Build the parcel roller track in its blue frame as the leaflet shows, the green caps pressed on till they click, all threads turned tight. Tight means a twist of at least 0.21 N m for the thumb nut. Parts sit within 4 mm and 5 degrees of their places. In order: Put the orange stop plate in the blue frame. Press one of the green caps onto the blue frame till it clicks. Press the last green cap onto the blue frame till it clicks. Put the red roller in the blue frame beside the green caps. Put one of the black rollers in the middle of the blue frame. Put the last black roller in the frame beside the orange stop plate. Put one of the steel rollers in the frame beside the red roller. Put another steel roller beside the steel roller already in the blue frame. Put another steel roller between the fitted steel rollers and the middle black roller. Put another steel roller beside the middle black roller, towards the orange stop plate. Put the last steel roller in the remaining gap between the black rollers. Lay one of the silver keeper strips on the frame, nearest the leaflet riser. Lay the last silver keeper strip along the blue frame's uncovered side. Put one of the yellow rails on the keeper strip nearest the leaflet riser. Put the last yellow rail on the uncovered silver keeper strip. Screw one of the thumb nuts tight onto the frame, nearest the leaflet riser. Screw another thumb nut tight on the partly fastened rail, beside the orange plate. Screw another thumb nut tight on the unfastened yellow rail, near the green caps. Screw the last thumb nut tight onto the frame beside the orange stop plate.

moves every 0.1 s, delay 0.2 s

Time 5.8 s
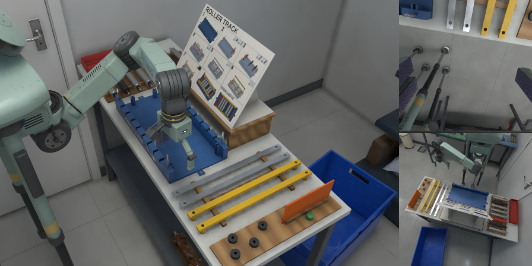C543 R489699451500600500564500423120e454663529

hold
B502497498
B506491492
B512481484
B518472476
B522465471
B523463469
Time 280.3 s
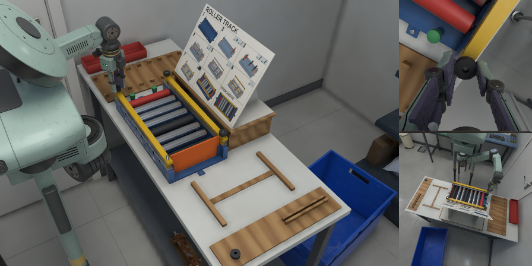C543 R427730574500600501445501417027e358685516

R500500500500557501500e501501501
R500500500499557501500e501495499
R500500500500558500500
R500500500500558500500e500503501
R500500500500558500500e500497499
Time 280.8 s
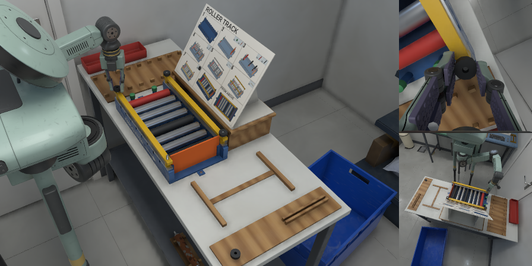C543 R427730574500600501400500494027e359686517

R500500500500557501500
R500500500500558501500e500499500
R500500500500558500500e501498500
R500500500500559500500
R500500500500557500500e500500500
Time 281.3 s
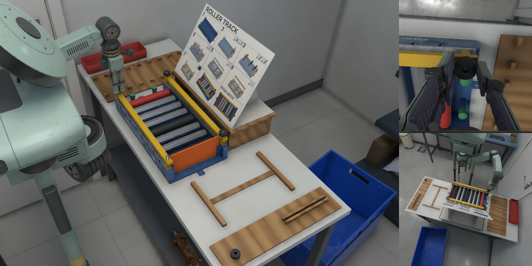C543 R427731574500600500452500588027e358687517

R500500500500558501500e501497500
R500500500500558501500
R500500500500559500500e501498500
R500500500500559500500e500498499
R500500500500558501500
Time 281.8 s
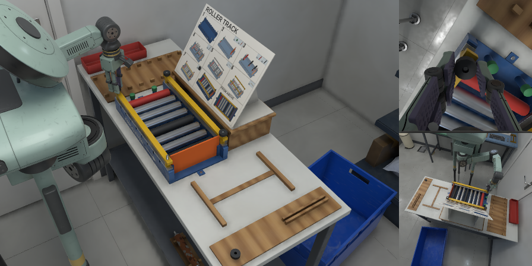C543 R427731574500600501551500586027e358687517

R500500500500558501500e501500501
R500500500500557500500e500497499
R500500500500558500500
R500500500500559501500
R500500500500554501500
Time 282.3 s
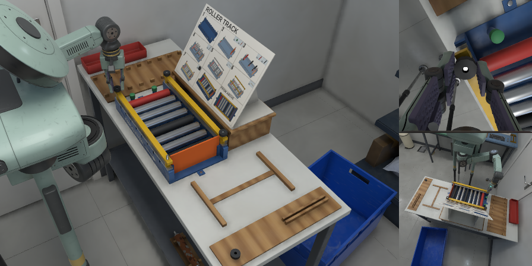C543 R427731574500600501600500500027e358687517

R500500500500535500500
hold
hold
hold
R500500500500477500510
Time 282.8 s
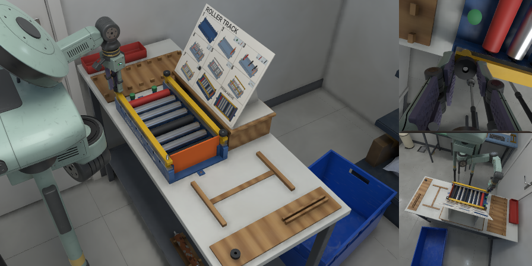C543 R427731574500600500574500433027e358692519

R500500500500454500507
R500500500500443500500e500483494
R501500500500443500500
R500500500500442500500
R500500500500441499500
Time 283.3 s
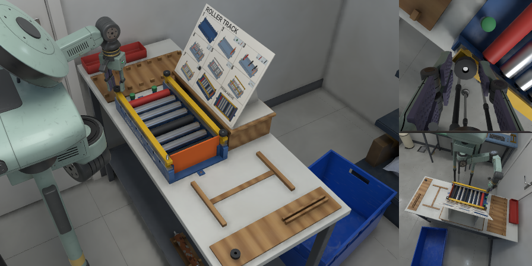C543 R427731574500600500598500478034e358688517

R500500500500441499500
R500500500500442500500
R500500500500443500500
R500500500500442500500e500494497
R500499500501442500500
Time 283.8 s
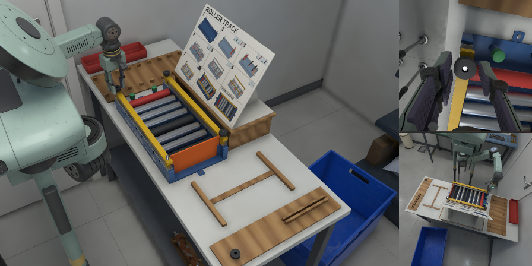C543 R427731574500600500569500572034e359679515

R500500500501442500500e499502500
R500500500500443499500e499502500
R500500500500442499500e499504501
R499500500500443500500e500500500
R500500500500443500500e500499499
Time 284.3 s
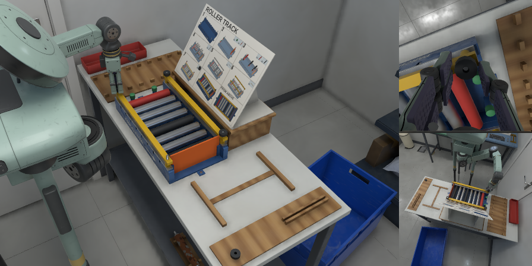C543 R427731574500600500472500596034e359678514

R500500500500443500500e500502501
R500500500500442500500
R500500500500443500500e499502501
R500500500500442500500e499501500
R501500500501442500500e499503501
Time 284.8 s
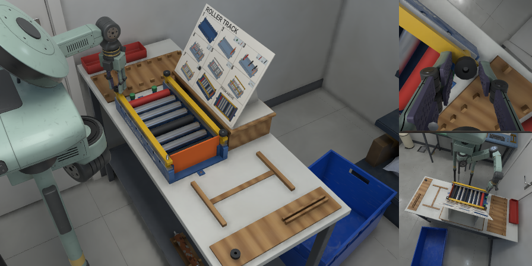C543 R427731574500600500407500536034e360677514

R500500500500441500500e500499499
R500500500500441499500e500498499
R500500500500442500500e499502500
R500500500500443500500
R500500500500441500500e500503501
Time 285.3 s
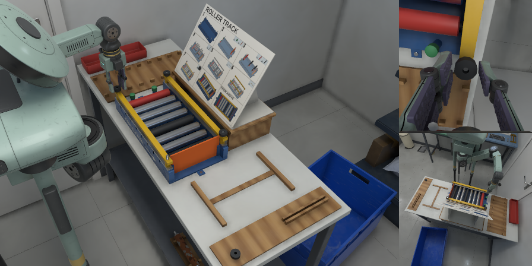C543 R427731574500600500429500430034e360677514

R499500500500442500500e500500500
R500500500500449499488e499502500
R500500500500488500500
R500500500500530500500e498516506
R501500500500554500500
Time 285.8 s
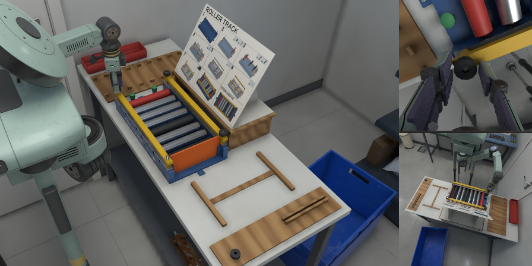C543 R427731574500600500520500402034e359677514

R500500500500557500500
R500500500500558500500
R500500500500559500500
R500500500500559500500e500502501
R501500500500558500500
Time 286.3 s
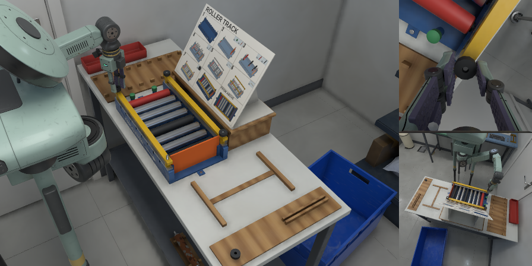C543 R427731574500600500445500416027e358685516

R500501500500558501500e500502501
R500500500500558501500e500497499
R500500500500558500500
R500500500500559500500e500498499
R500500500500558500500e501496499
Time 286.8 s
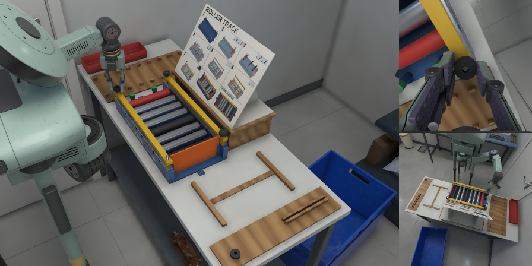C543 R427731574500600500400500504027e358687517

R500500500500558500500
R500500500500558501500e500502501
R500500500500557501500e501497500
R500500500500558500500
R500500500500558500500e500497499
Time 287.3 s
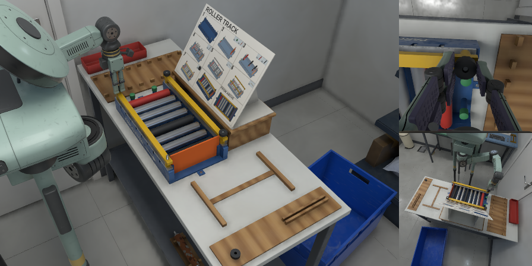C543 R427731574500600500454500589027e358687517

R500500500500558500500e500497499
R500500500500558500500
R500500500500559501500e500500500
R500500500500558501500e500497499
R500500500500558500500
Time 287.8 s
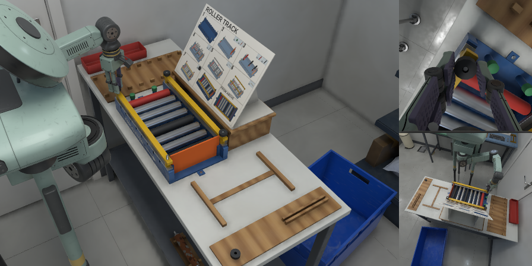C543 R427731574500600500544500590027e358687517

R500500500500557500500e501499500
R500500500500557501500e501495499
R500500500500558501500
R500500500500559501500
R500500500500555500500
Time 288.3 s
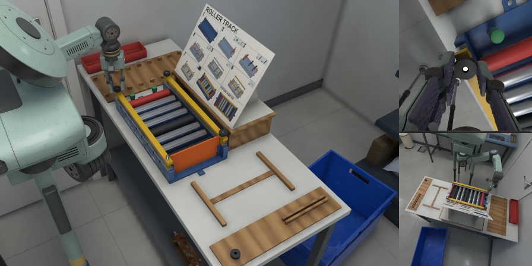C543 R427731574500600501600500499027e358687517

R500500500500535500500
hold
hold
hold
R500500500500477500510
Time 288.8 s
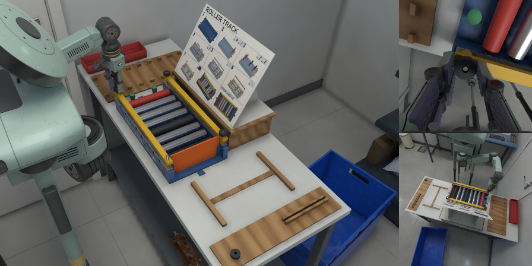C543 R427731574500600500573500432027e358692519

R500500500500454500507
R500500500500442500500
R500500500500441499500e500483494
R500500500500442499500
R500500500500443500500
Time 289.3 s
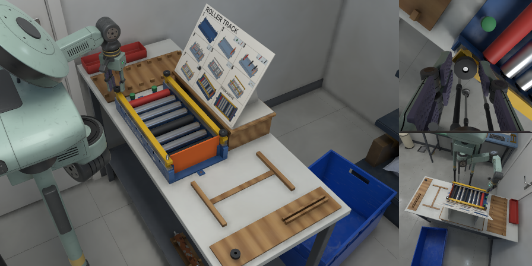C543 R427731574500600500597500478034e358688518

R500500500500443500500
R500500500500442500500
R500500500501442499500
R500500500501443500500e501493497
R500500500500442500500
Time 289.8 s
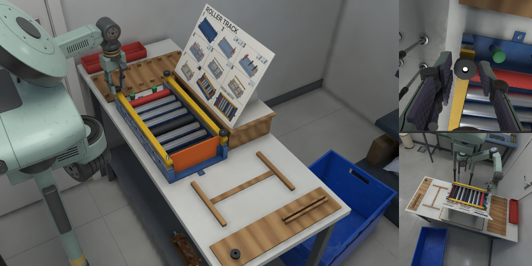C543 R427731574500600500569500573034e359680515

R501500500500443499500e499504501
R500499500500442499500e499502500
R500500500500441499500e500499499
R500500500500442500500e500500500
R500500500500443500500e500501501
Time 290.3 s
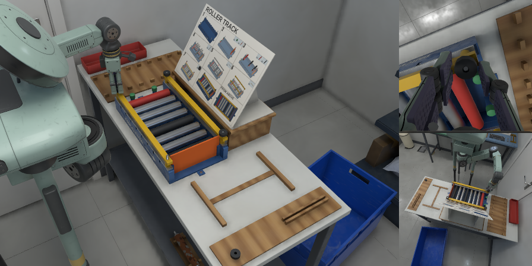C543 R427731574500600500473500596034e359678514

R500500500500442500500e499505502
R500500500500443500500
R500500500500442500500e501499500
R500500500500443500500e500500500
R500500500500443500500e500499499
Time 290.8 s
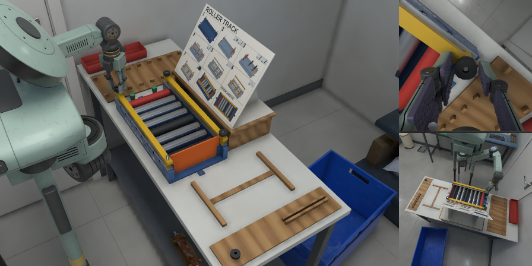C543 R427731574500600500403500526034e359678514

R500500500500442500500e500500500
R500500500500441500500e499501500
R500500500500443500500e499505502
R500500500500442500500
R500500500500442500500e500499499
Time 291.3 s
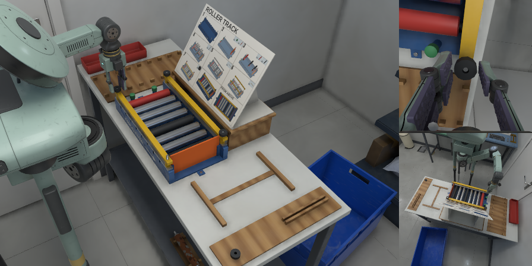C543 R427731574500600500428500430034e360677514

R500500500501441500500e500498499
R500500500500450500488e499504501
R500500500500487500500
R500500500500530500500
R500500500500553500500e497519507
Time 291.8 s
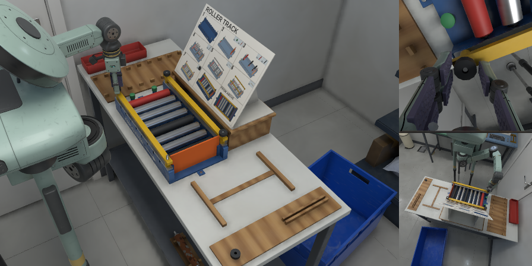C543 R427731574500600500520501402034e360677514

R500500500500559500500
R500500500500558500500
R500500500500559500500
R500500500500558500500e501501501
R500500500500557500500
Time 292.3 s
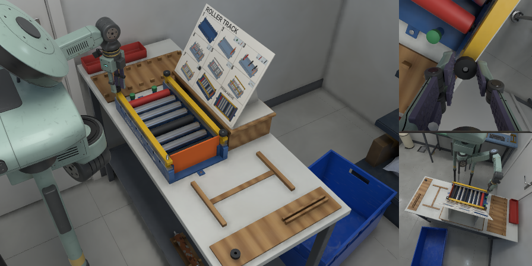C543 R427731574500600501445501417027e358686516

R500500500500559501500e500503501
R500500500500559501500e501497500
R500500500500558501500
R500500500500558501500e501497500
R500500500500558501500e501496499
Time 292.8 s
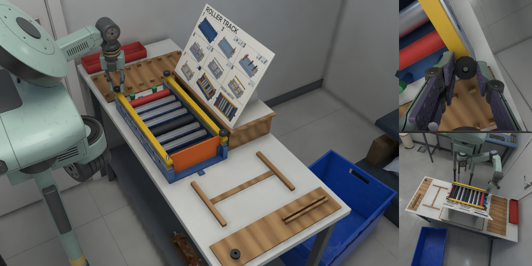C543 R427731574500600501400500505027e358687517

R500500500500557500500
R500500500500557501500e501500501
R500500500500558501500e501497500
R500500500500559500500
R500500500500558500500e500500500
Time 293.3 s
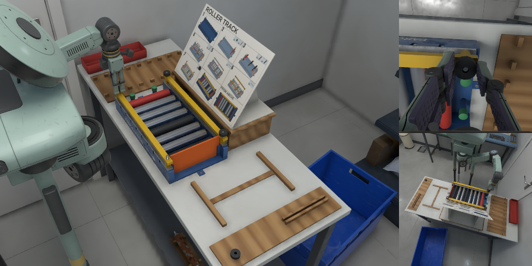C543 R427731574500600501453499588027e358687517

R500500500500559501500e501497500
R500500500500557501500
R500500500500558501500e501497500
R500500500499557500500e500497499
R500500500499558500500
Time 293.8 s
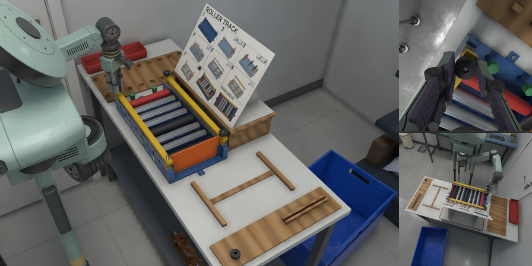C543 R427731574500600501553499585027e358688517

R500500500500558501500e501498500
R500500500500558501500e501497500
R500500500500559501500
R500500500500558500500
R500500500500555500500e500512504
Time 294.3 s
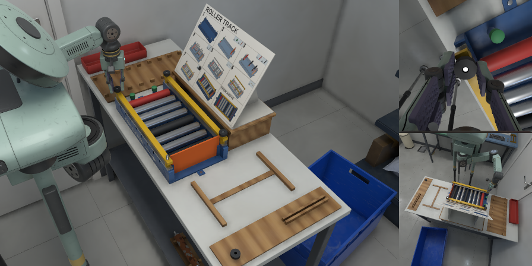C543 R427731574500600501600500498027e358687517

R500500500500534500500
R500500500500514500500
hold
hold
R500500500500477500510
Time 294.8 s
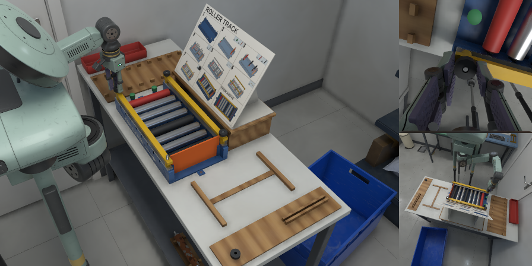C543 R427731574500600500574500433027e358691518

R500500500500454500507
R500500500500442500500
R501500500500442500500
R500500500500442500500e501482494
R500500500500442499500
